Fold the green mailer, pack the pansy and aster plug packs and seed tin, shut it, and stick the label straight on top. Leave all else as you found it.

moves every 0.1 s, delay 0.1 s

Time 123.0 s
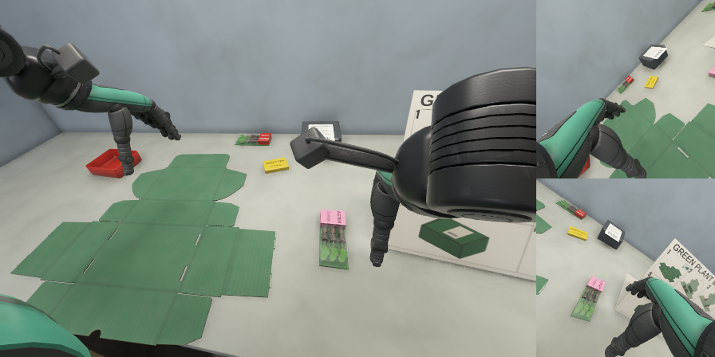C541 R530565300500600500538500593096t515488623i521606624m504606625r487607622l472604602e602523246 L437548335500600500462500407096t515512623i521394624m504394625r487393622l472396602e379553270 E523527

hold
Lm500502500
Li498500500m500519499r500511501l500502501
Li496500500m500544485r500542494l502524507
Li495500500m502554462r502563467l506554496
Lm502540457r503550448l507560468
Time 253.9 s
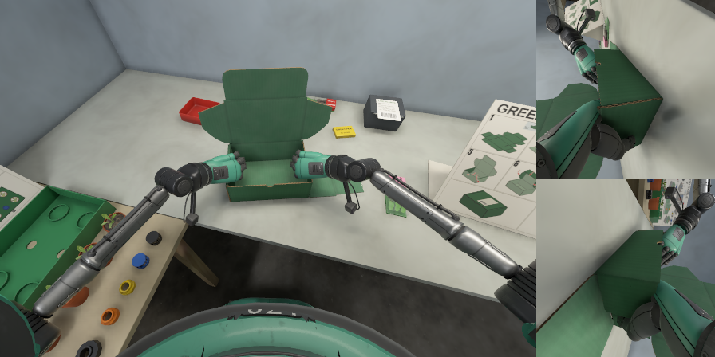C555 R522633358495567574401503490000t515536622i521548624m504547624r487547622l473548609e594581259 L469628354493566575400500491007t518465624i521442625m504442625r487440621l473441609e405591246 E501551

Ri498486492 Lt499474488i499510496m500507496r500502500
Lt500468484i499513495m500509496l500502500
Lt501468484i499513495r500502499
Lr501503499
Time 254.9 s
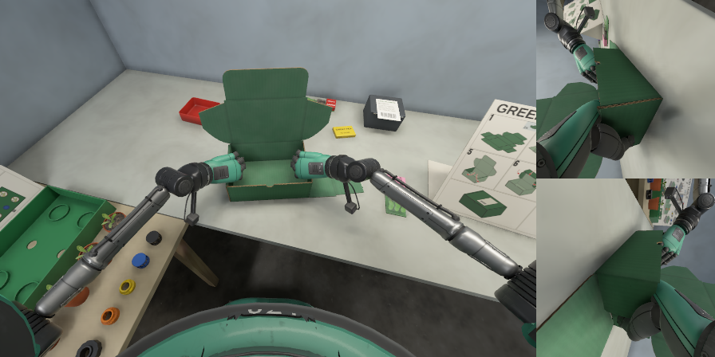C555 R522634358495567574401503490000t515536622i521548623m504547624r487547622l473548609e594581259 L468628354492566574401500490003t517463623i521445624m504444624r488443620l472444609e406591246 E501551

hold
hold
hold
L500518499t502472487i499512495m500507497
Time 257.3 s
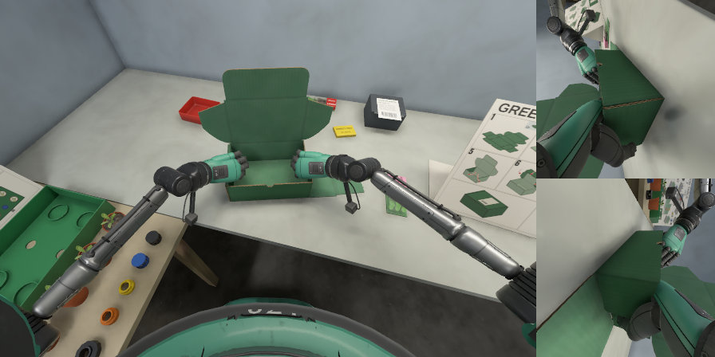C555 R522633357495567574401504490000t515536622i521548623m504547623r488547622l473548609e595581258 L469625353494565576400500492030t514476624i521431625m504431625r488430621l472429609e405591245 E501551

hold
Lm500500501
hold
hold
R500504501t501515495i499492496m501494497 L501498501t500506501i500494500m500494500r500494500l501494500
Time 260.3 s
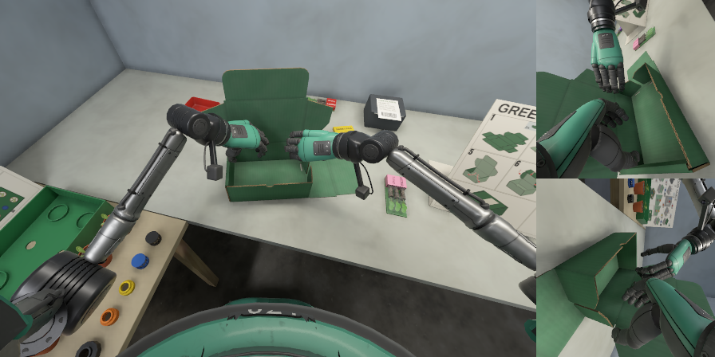C555 R522613356494567574401503490052t515513624i521580626m504580626r488580622l473583609e600576259 L482608349492595531406503467057t515489624i521417625m504417626r488417621l472414609e419591263 E501551

hold
Rt500499500i499502500m500499499
Rt500494501i498508501m500489495r500494498l500498500
Rt500485501i496517501m500474481r500477488l502483498
Rt500479499i495520499m501468463r502461465l506461484
Rt500482498i496516497m502478459r502470454l506459462 L500500500
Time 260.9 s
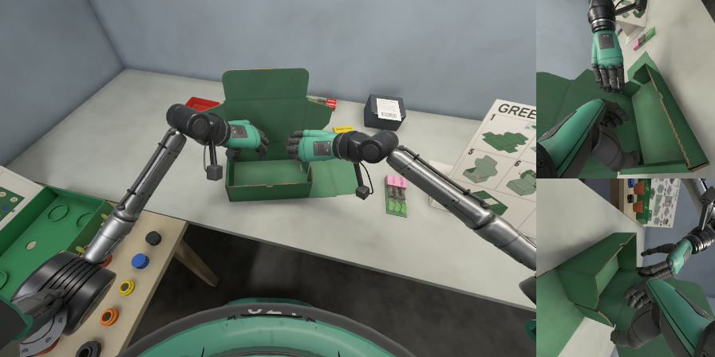C555 R522613356495567574401503490059t515502626i518594627m504559612r488563614l474571608e600576259 L482608349492595531406503467057t515489624i521417625m504417626r488417621l472414609e419591263 E501551

Rm501490471r502486460l503477456
Rl501495472
Rm500499495l500501490
Rt500499500r500500498l501500498
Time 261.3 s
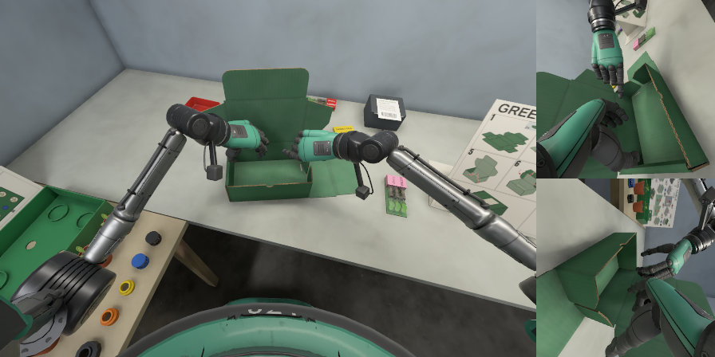C555 R522613356495567574401503490071t515489623i515605624m506543576r490540567l479538563e600576259 L482608349492595531406503467057t515489624i521417625m504417626r488417621l472414609e419591263 E501551

Rl501500498
hold
hold
Rl500500499
hold
hold
Rl500501499
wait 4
R510499500495503502500t500504501i500490501 L502505499498499500500
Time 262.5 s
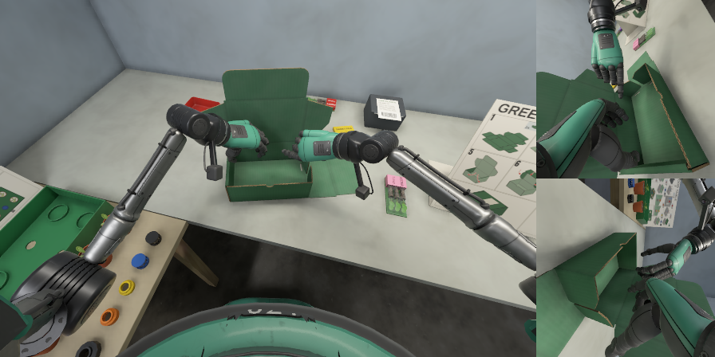C555 R522613356495567574401503490071t515488623i515605624m506543574r490540566l479539560e600576259 L482608349492595531406503467057t515489624i521417625m504417626r488417621l472414609e419591263 E501551

R520499501489506504500t500510501i500484501 L504510499497498499500
R526499502486508505500t500511501i500484496 L506513499496497499500
R525500502486508505500t500511500i500487488 L506513499496497499500
R525500502486509505500t500510494i501488483 L506513499496497499500
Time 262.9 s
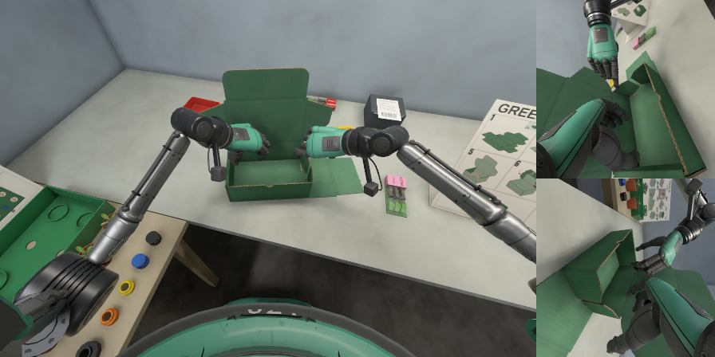C555 R530613356496577564400497498051t515499624i515587622m506543574r490540566l479539560e602574259 L484612349492596526407502463057t515489624i521417625m504417626r488417621l472414609e421592263 E501551

R525500501486509505500t500512487i501492488 L505512499496497498500
R525502501486509505500t500512483i500497494 L505512499496497498500
R526505502486508504500t500505491i500499499 L505512499496497499500
R526511503486508504500t501505494 L506513499496497499500
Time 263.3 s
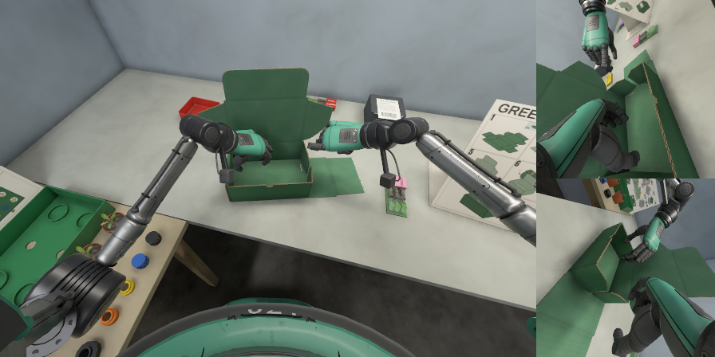C555 R540614356498588548401491512031t516514610i516577607m506543574r490540566l479539560e604571259 L486618348493598520409502459057t515489624i521417625m504417626r488417621l472414609e424593263 E501551

R526515503487509505500t500502500i501496499r500500499 L505513499496497499500
R526521502487509505500t500501498i500499500r500501500 L505513499496497498500
R526524502486509505500t500502499i500498499r500500499 L505512499496497498500
R526525503486508505500t500501499i499502501r500500501 L505512499496497499500
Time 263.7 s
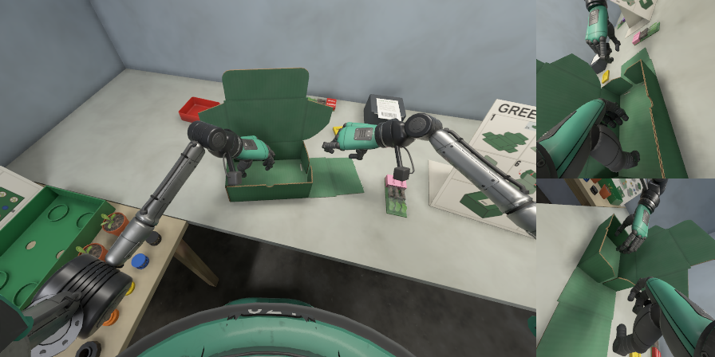C555 R551622356496595530404488526027t516517608i517575607m506543574r490541566l479539560e603572260 L488623348495599514410502456057t515489624i521417625m504417626r488417621l472414609e426593263 E501551

R526526503486508504500 L505512499496498499500
R526527503487509504500 L505512499496498499500
R525526502488509504500 L505513499497497499500
R519523501491506503500 L503515500498498499500
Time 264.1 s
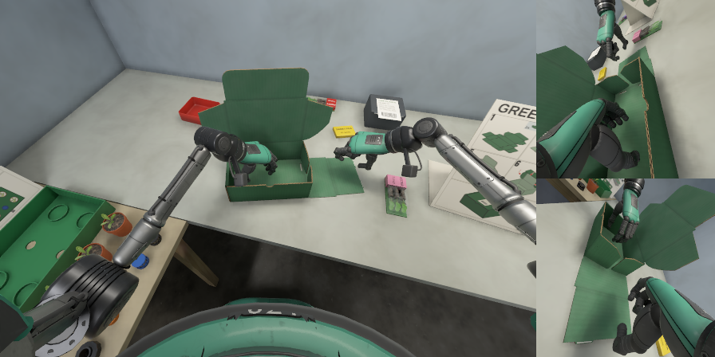C555 R561633357492599512409488540027t516518607i516576608m506543574r490540567l479539560e600573263 L491628347496600508412500452057t515489624i521417625m504417626r488417621l472414609e429594263 E501551

R511520501495503501500 L502517499498499499500
R504517501498501500500 L501517499
R499516500 L500517499
R493510500 L498514499
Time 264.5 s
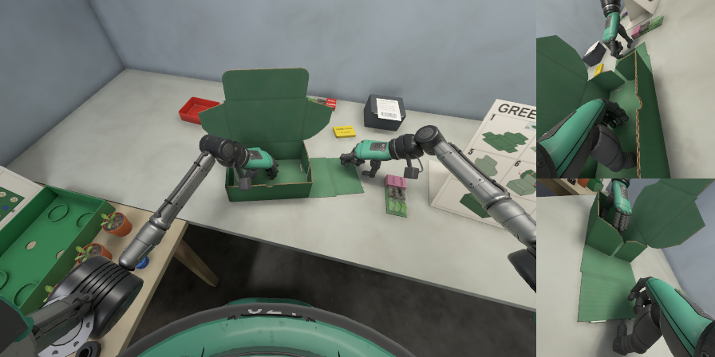C555 R565641357490599505411489544027t516518607i516576608m506543574r490540567l479539560e596575266 L492634348498600507413501451056t514489624i521419625m504417626r488417621l472414609e430594262 E501551

R488505500 L498514499
R490504501t501500500 Lt501500501i500498501
Li501497501
Lt502499501
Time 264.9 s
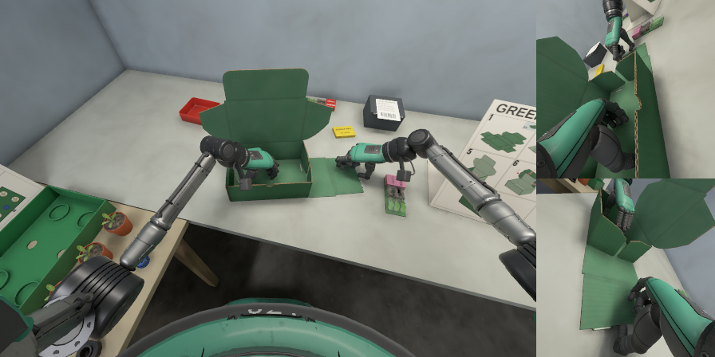C555 R562642357491599505411490544027t515517607i516576608m506543574r490540567l479539560e596575267 L492634348498600507413502451057t514490624i520419625m504417626r488417621l472414609e430594264 E501551

Li501496501
R497502501t502500500 Li501495501
R496498500 L499515499
R496494500 L500515499i501494501
R501495500 L500515498
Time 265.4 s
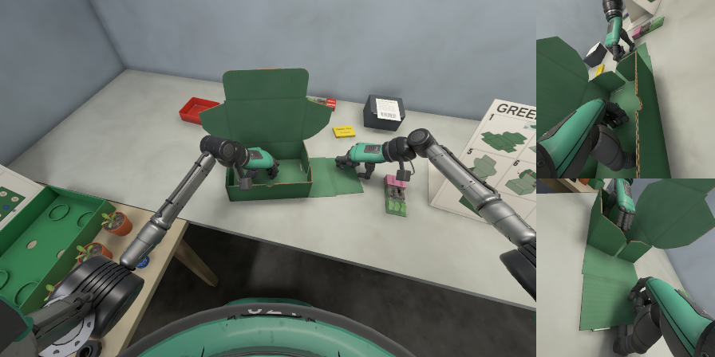C555 R562641357491599505411490544028t515517607i516576608m506543574r490540567l479539560e596575266 L492634348498600507413502451057t515491625i521421625m504417626r488417621l472414609e430594263 E501551

R505500501t503501499 Lt502497500i501492500
R505506501 L499515498i501491500
R502507502499501499500 Lt502497500i501490500
R496505502t499500500
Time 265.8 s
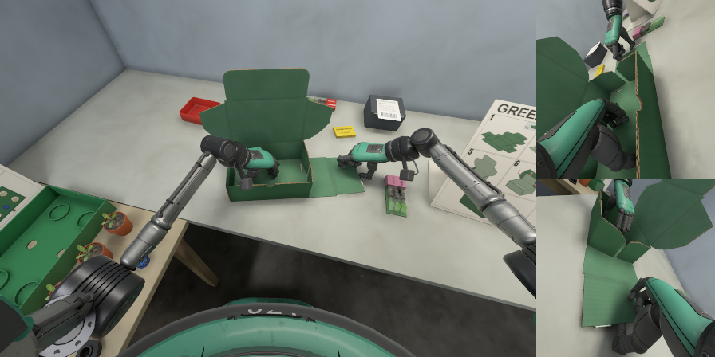C555 R563642356491599505411489544027t517518606i516576608m506543574r490540567l479539560e596575267 L492634348498600507413501451057t515490624i521420625m504417626r488417621l472414609e430594264 E501551

R492501502 Li500490501
R492495501501499501500 Lt502496501i500489501
R494488501501499503500
R492481501500497502500 Lt503495500i501487500
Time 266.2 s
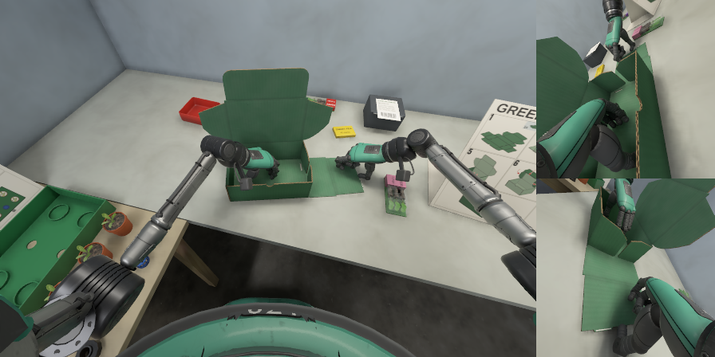C555 R562641356491599506411490544029t515516607i516576608m506543574r490540567l479539560e597575266 L492634348498600507413502451057t514491625i520421626m504417626r488417621l472414609e430594263 E501551

R488478500499494499500 Li501486500
R482476499498491497500 Li501485500
R478477498498489496500t502503499e501490511 Lt503495500i502485499
R472479498498487497500t503503499e498491513 Li502484499
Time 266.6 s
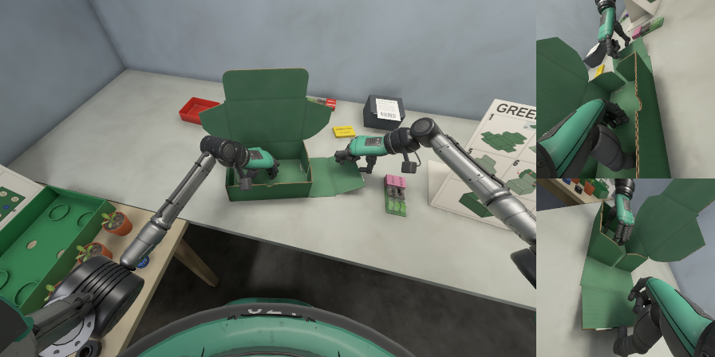C555 R558631356493600504407492536029t514516607i516576608m506543574r490540567l479539560e598572268 L492634349498600507413502451057t514490624i520420626m504417626r488417621l472414609e430594263 E501551

R467483497498485498500 Lt504495500
R463487495499482501500t503504499 Lt504494500
R465493495499480502500t503503499 Lt502494500i500499500m500501499
R488501498500486504500 Lt501491500i499505501m500502500
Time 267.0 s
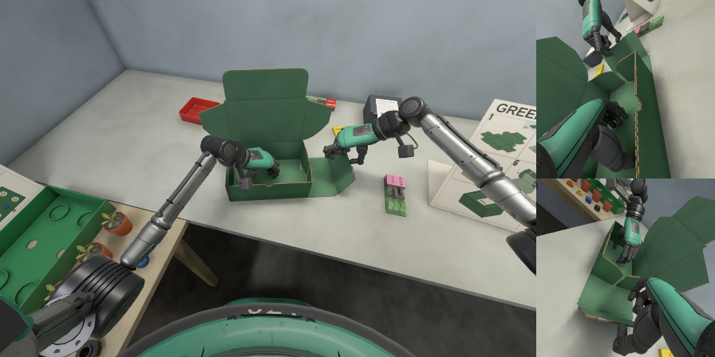C555 R546623353494600502401494514026t517518606i516576608m506543574r490540567l479539560e594570274 L492634348497600507413501451060t514490624i522412625m504417625r488417621l472414609e430594264 E501551

R513507501500493505500 Lt501489500i499507501m500503500
R529513501500497505500 Lt501490500m500502500
R530514502500497505500t499500500 Li500505500
R529515503500498505500t499499500 Lt502493500m500499500
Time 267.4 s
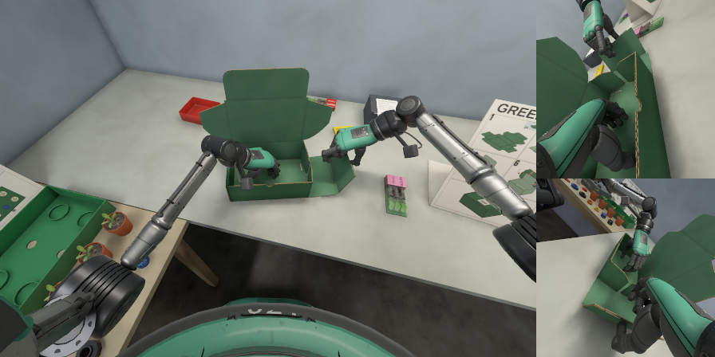C555 R550626353487599501401487503025t518519606i516576608m506543574r490540567l479539560e593571275 L493634348498600507413502451056t514489624i521415626m504420625r488417621l472414609e430594264 E501551

R525516504500500504500 Lt501496500
R516511503t499499500 Lt501498500m500498500
R506505502500500501500 Lt501500500i500503500
Li500502500
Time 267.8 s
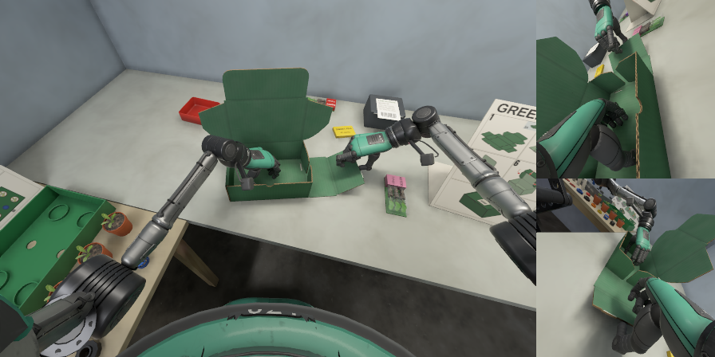C555 R559631353482598501402482503026t517518606i516576608m506543574r490540567l479539560e592571275 L493634348498600507413501451055t514487624i521415625m504418625r488417621l472414609e430594263 E501551

Lt501500500
hold
Lt501501501
R500501503
R500502503
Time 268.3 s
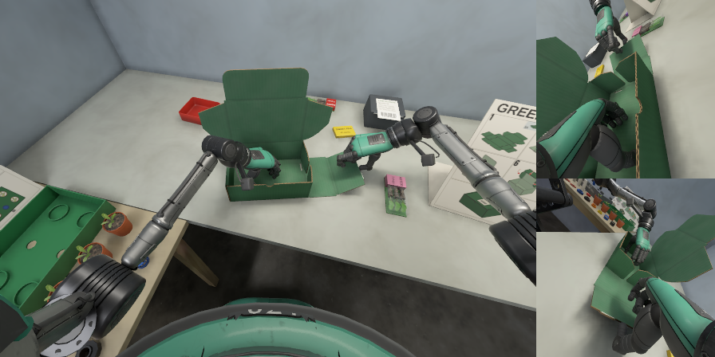C555 R559631353482598501402482502027t516518606i516576608m506543574r490540567l479539560e592570276 L493634348498600507413501451055t514487624i521415625m504418625r488417621l472414609e430594264 E501551

R499502503
R499501502
hold
Rt500499501
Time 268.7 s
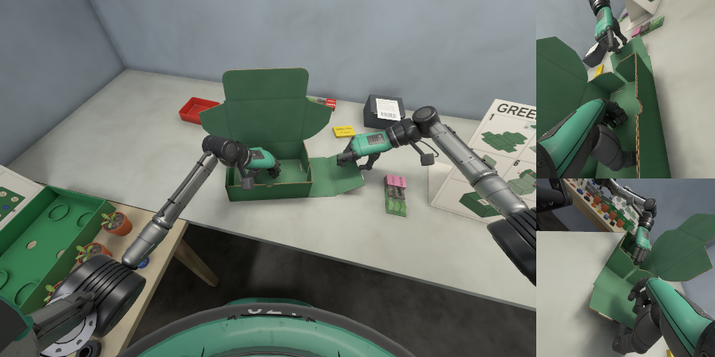C555 R559631354482598501402482502027t516518606i516576608m506543574r490540567l479539560e592570276 L493634348497600507413501451055t514487624i521415625m504418625r488417621l472414609e430594264 E501551

hold
R503504502t500499500i501495500
R508510502
R509511502i501495500 Lt501502500
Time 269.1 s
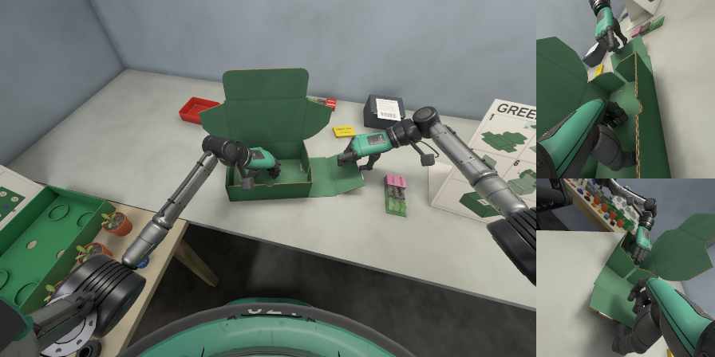C555 R560633354482598501402482502026t517517607i517573608m506543574r490540567l479539560e591570276 L493634348497600507413501451055t514487624i521415625m504418625r488417621l472414609e430594264 E501551

R506507502i501495500
Ri500495500
Ri500495500
Ri500495500
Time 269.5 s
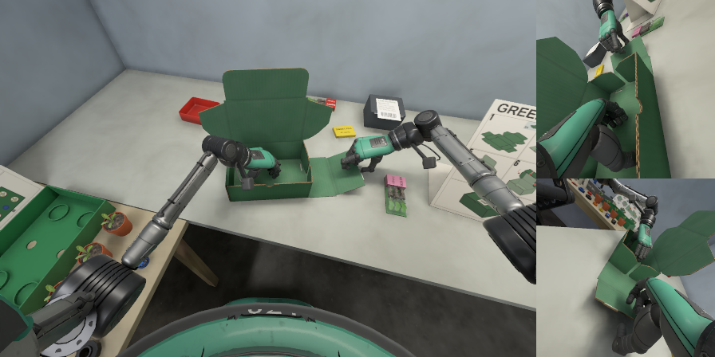C555 R561634354482598501402482502023t517517606i517567608m506543574r490540567l479539560e591570277 L493634348498600507413501451055t514487624i521416625m504418625r488417621l472414609e430594263 E501551

Ri501495500
Ri501495500
Ri501495500
Ri500495500
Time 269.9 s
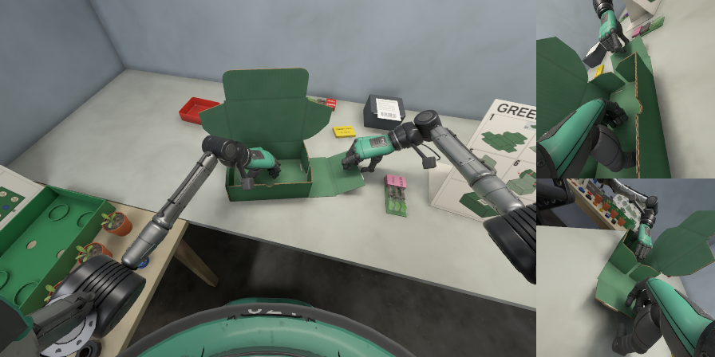C555 R561634354482598501402482502020t517517606i518561608m506543574r490540567l479539560e591570277 L493634348498600507413501451055t514487624i521416625m504418625r488417621l472414609e430594263 E501551

Ri500495500
Ri500494500
Ri501494499
Ri501494499
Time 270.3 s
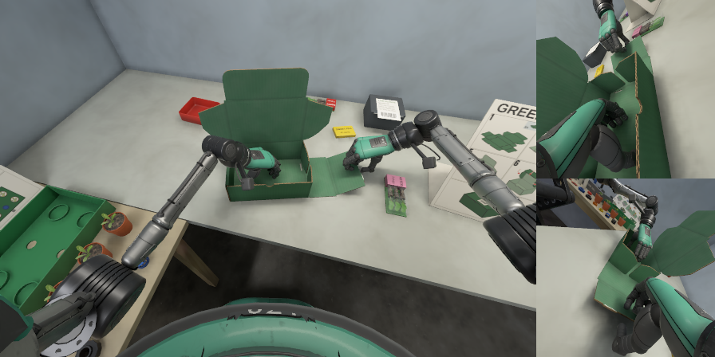C555 R561634354482598501402482502017t517517606i519555608m506543574r490540567l479539560e591570277 L493634348498600507413501451055t514487624i521416625m504418625r488417621l472414609e430594263 E501551

Rt500506499i501495497m500500499r500500498l500500499
Rt500503500i500498500m500501500r500500499l501500500
Rt500504500
Rt501505500m500500501r500500501
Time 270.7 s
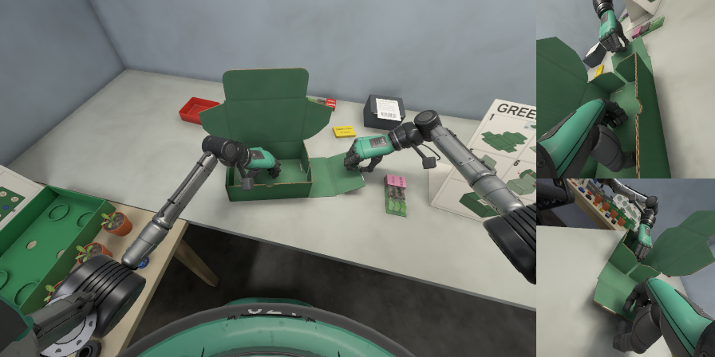C555 R561634354482598501402482502011t516521606i519551608m506544573r490540566l479539559e591570277 L493634348498600507413501451055t514487624i521416625m504418625r488417621l472414609e430594263 E501551

Rm500500501
Rt501505500
Rt500505500
Rt500503499i501496498r500500499
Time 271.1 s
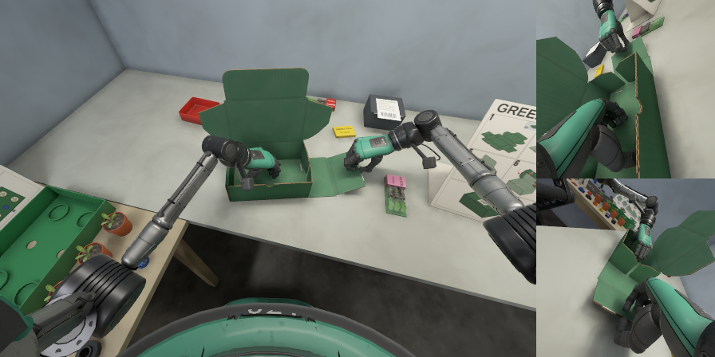C555 R562634354482598501402482502005t517527607i519552608m506543574r490540566l479539560e591570277 L493634348498600507413501451056t514487624i521416625m504418625r488417621l472414609e430594263 E501551

R492493501500500499500i501495497m500500499r500500498l500500499
R483483500499500498500m500500498l500500498
R476476499499500495500t500502499i500498499m500500497r500500498
R473475499499499493500t500504499i500497499l500500498
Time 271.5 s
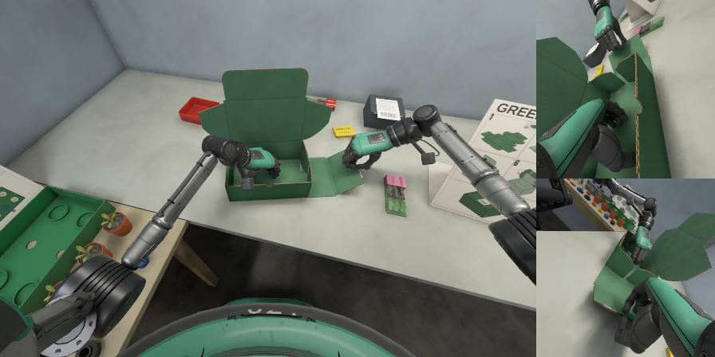C555 R557628354485599501401485503002t517529606i520548606m506543572r490540564l479539558e593570275 L493634348498600507413501451056t514488624i520416625m504418625r488417621l472414609e430594263 E501551

R472475499499499491500t501505499i501496498m500500498r500501498
R471476499499500489500t501505499i501495498e504491504
R470477499500501487500t501505498i501494496r500501498l500500499
R470479499500500486500t501506498i501493495m500500499
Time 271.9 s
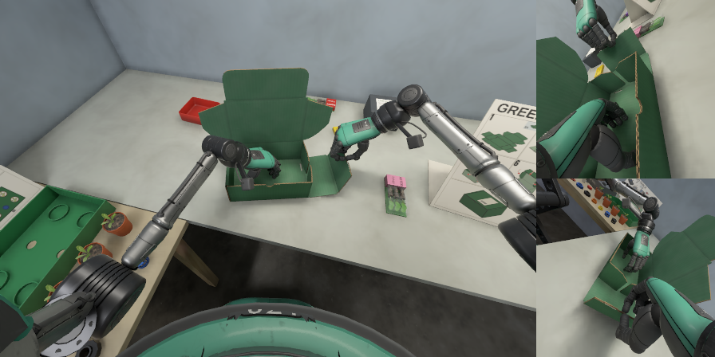C555 R546618353501600501400501502000t518533606i520548607m506543570r490541562l479539556e594567276 L493634348498600507413501451056t514488624i521416625m504418625r488417621l472414609e430594263 E501551

R468481499499500485500i502492494l500501499
R466483499499500485500t501505497i502491493m500500498r500500499
R464486499499500485500t501505497
R463490499499500485500t501506497i503489491l500500499
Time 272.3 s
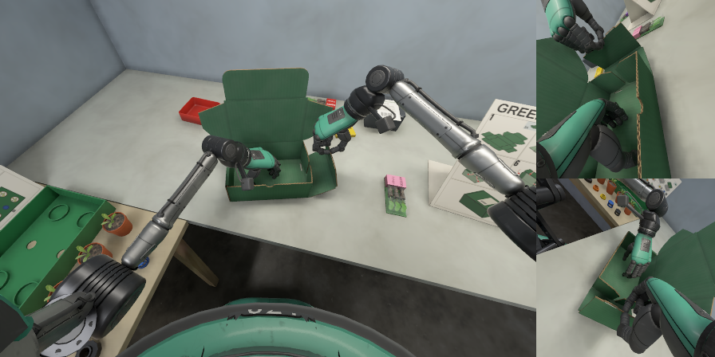C555 R534610352522598500403522502000t517535606i519548608m506543568r490541561l478540555e589564283 L493634348498600507413501451056t514488624i521416625m504418625r488417621l472414609e430594263 E501551

R463495499499500486500
R462500499499500488500t501507496i503488490m500501499r500500499
R462504499499500489500
R463507499499500490500t501508495i503487489r500501499l501500499
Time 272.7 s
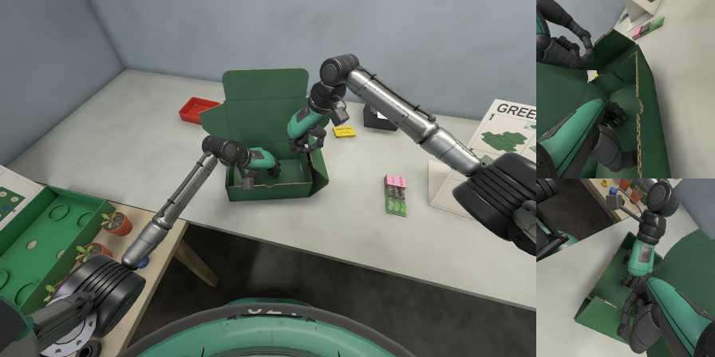C555 R520609351540592499408540502000t517534606i519549608m506544567r490541560l478540555e577562291 L493634348498600507413501451056t514488624i521416625m504418625r488417621l472414609e430594263 E501551

R473506499500500494500t501509495i503486488m500500499r500501499
R487504500
Rt502510493i504485487m500500499r499500499l500501499
hold
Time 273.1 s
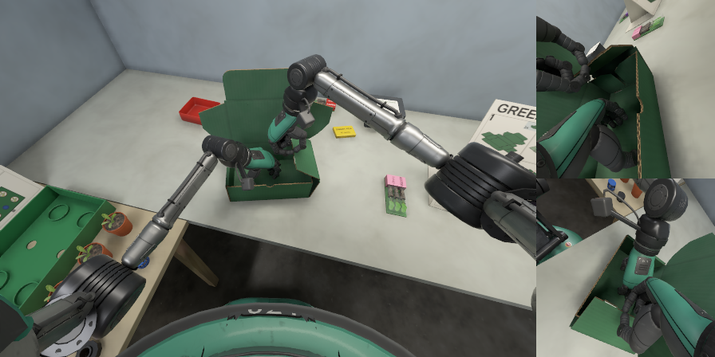C555 R513610351545589500411545503000t517534607i520549608m506544566r490542559l479540554e571561294 L493634348498600507413501451056t514487624i521416625m504418625r488417621l472414609e430594263 E501551

R501502501t502511495m500500499r500500499
R508500502499499502500t501505497i502493495
R518498502499499505500t500499500i501500500m500500501r500500501l500499501
R526497503500500507500i500501500m500500501r500500501
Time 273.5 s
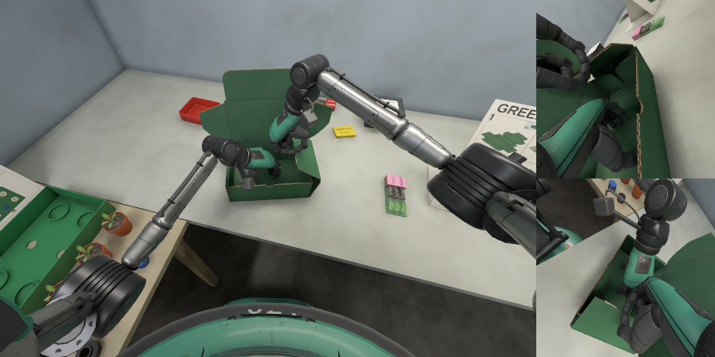C555 R516609351543590500410543502000t517534607i519549608m507544566r490542559l478541553e574562293 L493634348498600507413501451055t514487623i521415625m504418625r488417621l472414609e431594263 E501551

R529496503500500508500t500498500i500502501
R530496503500500509500t500497500i499503501
R531496503500500510500t500495501i499504501
R530493504500500511500t500491501i498514500m500499503r500500502l501500502
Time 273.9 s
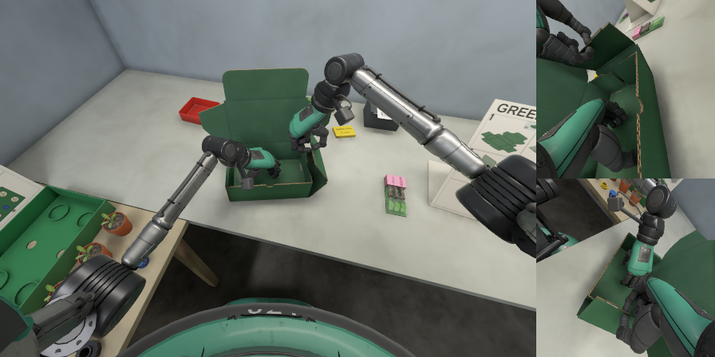C555 R527607351531595500405531502003t517530607i519552609m507544567r490542560l478540554e584563287 L493634348498600507413501451055t514487623i521416625m504418625r488417621l472414609e430594263 E501551

R528489504500500512500t499486499i498518499m500498504l500500503
R523482503500500514500t499485501i498518499m500499504e522496488
R518476502500500516500t499488504i499513499m500500504r500500502
R511480502500500512500t499495503i499508499m500501504l500500502
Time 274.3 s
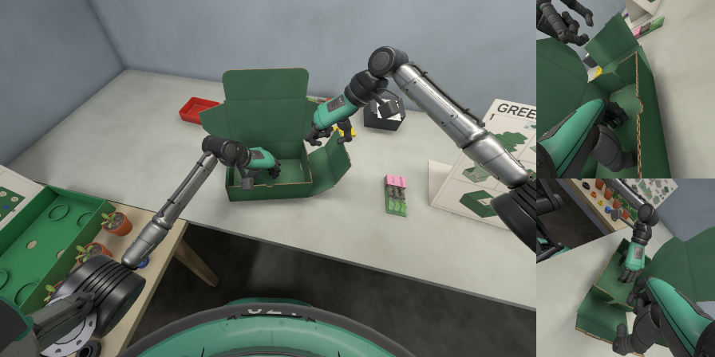C555 R536600352511599501401511503030t516513609i517573608m507543572r490542562l478540557e593562282 L493633348498600507413501451056t514487623i520416625m504418625r488417621l472414609e430594263 E501551

R505491502t500501499r500500502
Rt500504497r500500502
Rt501505497
Rr500499501
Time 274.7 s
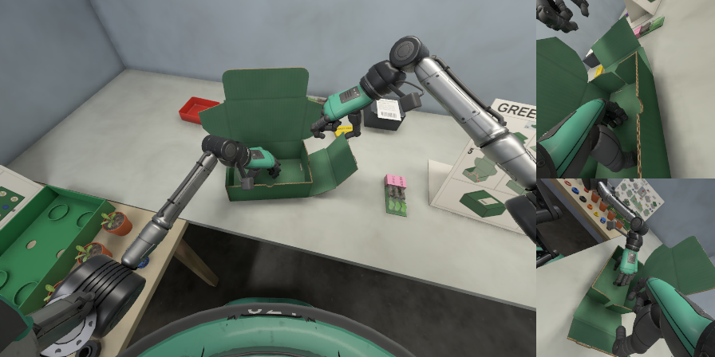C555 R538598352507600501400507503030t516515608i516577607m507544574r490542564l478540559e594562281 L493633348498600507413501451055t514487624i521416625m504418625r488417621l472414609e430594263 E501551

Rt501501501i500501504m500500502
Rt501495509i500509512m499501515r500497507l501500501
Rt502485515i502520516m498519538r499504532l502495517
Rt499476514i503524511m498543546r497534553l499513542
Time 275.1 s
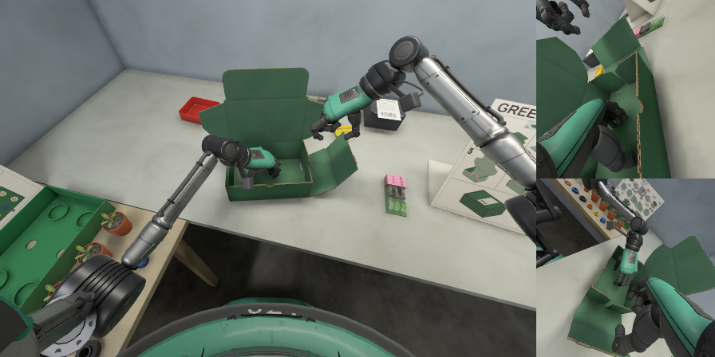C555 R538598352507600500400507503042t517510617i516588621m505546594r492538577l479537563e594562281 L493633348498600507413501451056t514487624i521416625m504418625r488417621l472414609e430594263 E501551

Rt498479507i505514505m499553532r495557547l493547546
Rt499487501m500539512r497558522l492563525
Rt499494498i502503499m500522500r501531503l495544503
Rt499498499m500511499r502515498l499521494
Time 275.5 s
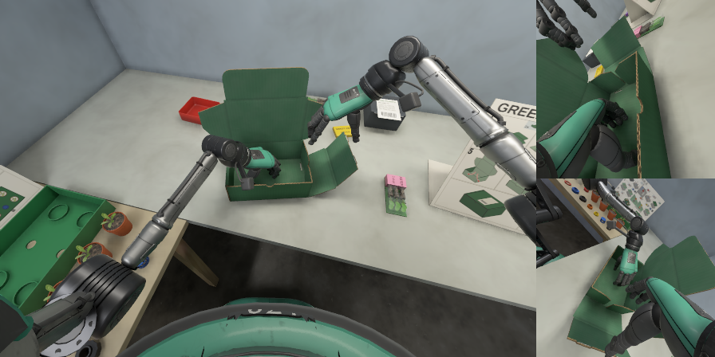C555 R537598352507600500400507503096t516489623i521603625m504600626r486600623l472595607e594562281 L493633348498600507413501451056t514487624i521416625m504418625r488417621l472414609e430594263 E501551

Ri500503499r502507499l500510495
hold
hold
hold
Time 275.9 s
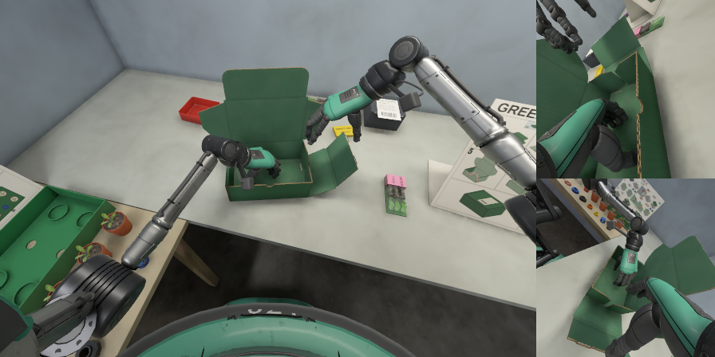C555 R537598352507600500400507503096t515488623i521606624m504606625r488607622l472604602e594562281 L493633348498600507413501451056t514487624i521416625m504418625r488417621l472414609e430594263 E501551

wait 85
R518503502506503504500t500504501i500499500m500498500r500499500l500499500
R537505502512505508500t500512501i500494501m500493500r500493500l500495503
R549506501515507510500t500515501i500489501m500487500r500488500l500492504
R549506501515507511500t500507500i500491499m500487500r500490499l500491504
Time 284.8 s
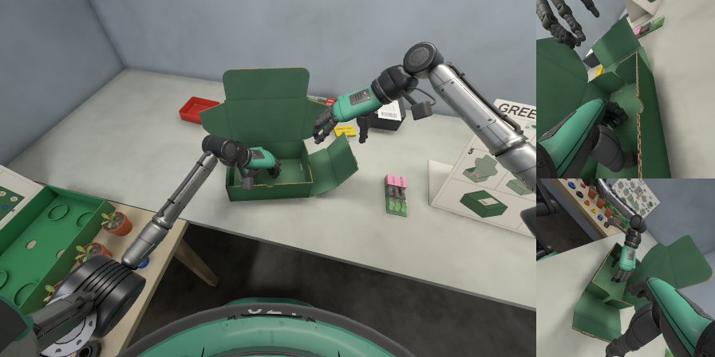C555 R547599353500599511400499508089t515496624i521599626m504601625r488602622l472600605e603563270 L493633348498600507413501451055t515487623i521416625m504418625r488417621l472414609e430594263 E501551

R547507501515507510500t500505500i500494498m500495500r500491499l500497501
R544510502515507509500t500504500i500504499r500495500l500498501
R536520502512506508500t500509501i500501501m500498500l500498501
R527532503508504506500t500501500i500497500
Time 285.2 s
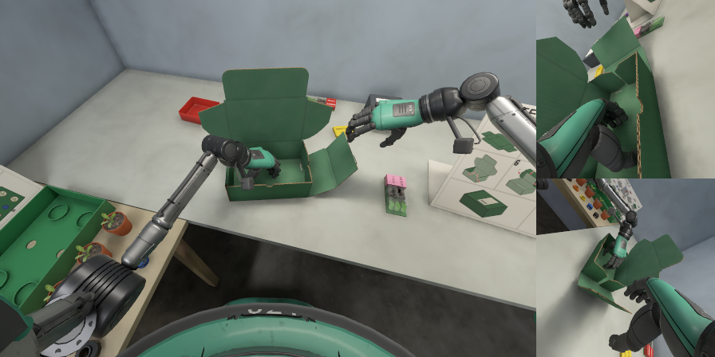C555 R565602353488594533403482516074t515504624i521595625m504593625r488591622l472595607e611564255 L493633348498600507413501451055t514487624i520416625m504418625r488417621l472414609e430594263 E501551

R515542503504502503500t500498500
R505544503
R500530502
hold
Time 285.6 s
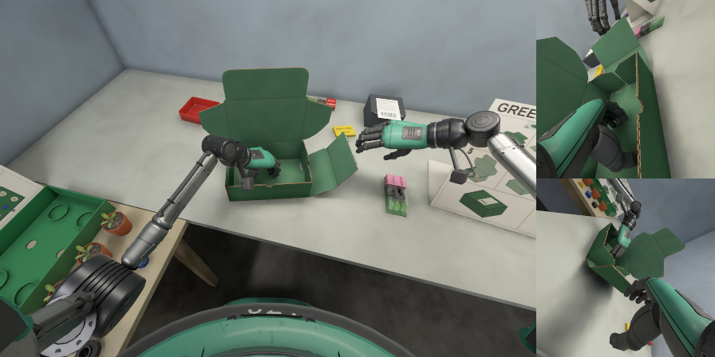C555 R570618354485591538404477518071t515504624i521590625m504590625r488591622l472592608e608570253 L493633348498600507413501451056t514487624i520416625m504418625r488417621l472414609e430594263 E501551

hold
hold
hold
R490497504499497501500
R481493505498495502500e496498512
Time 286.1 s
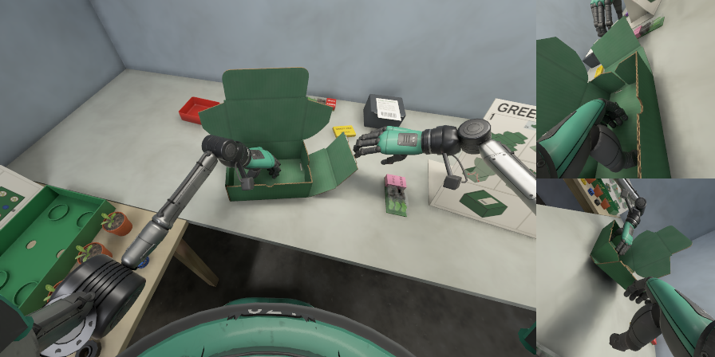C555 R570619354485591538404477517071t515504624i521590625m504590625r488591622l472592608e608570253 L493633348498600507413501451056t514487624i520416625m504418625r488417621l472414609e430594263 E501551

R475491505497494502500
R475492504497494502500
R474495503498494502500
R474496503499495502500
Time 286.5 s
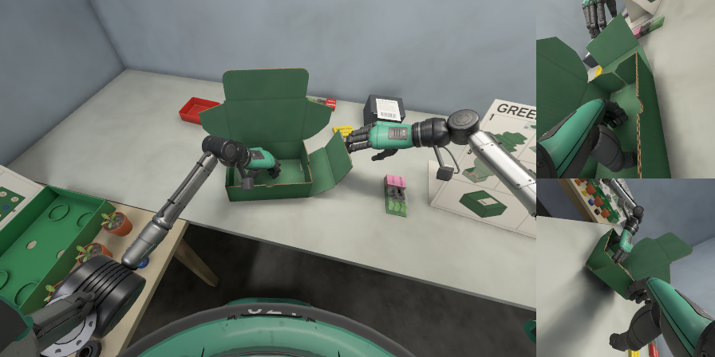C555 R560616355479592533404475510071t515504624i521590625m504590625r488591622l472592608e605571259 L493634348498600507413501451056t514487624i521416625m504418625r488417621l472414609e430594264 E501551

R474495503499496502500
R474495503498497503500
R474496503498496503500
R474496503498496502500
